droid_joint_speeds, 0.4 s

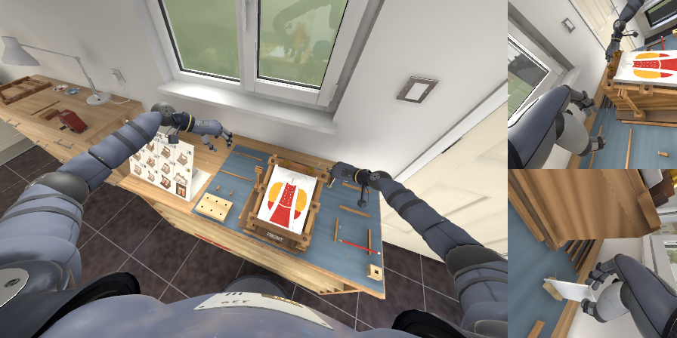R joints 35 45 -50 64 98 -27 -105, 649 -339 894, 61 -19 -77, 28 96 0, 22, tips 15 28 124, 23 65 125, 6 65 125, -10 41 66, -21 39 59. L joints 55 48 -54 83 106 -59 -54, 589 186 1087, 9 -25 -96, -32 91 -26, 40, tips 15 -19 125, 24 -74 126, 6 -75 125, -10 -40 66, -21 -39 59. Torso joints 855. Base. Head 6 52. Camera 125 8 1559, 61 6 -79, 11 -99 0

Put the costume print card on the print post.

[-0.02, -0.06, 0.05, -0.09, 0.07, -0.02, -0.13, 0.90, 0.000, 0.009, 0.000, 0.000, -0.015, 0.000, 0.000, -0.016, 0.000, 0.000, 0.000, 0.000, 0.000, 0.000, 0.000, 0.00, 0.00, 0.00, 0.00, 0.00, 0.00, 0.00, 0.58, 0.000, 0.000, 0.000, 0.000, 0.000, 0.000, 0.000, 0.000, 0.000, 0.000, 0.000, 0.000, 0.000, 0.000, 0.000, 0.000, 0.000, 0.000, 0.000, 0.00, 0.00]
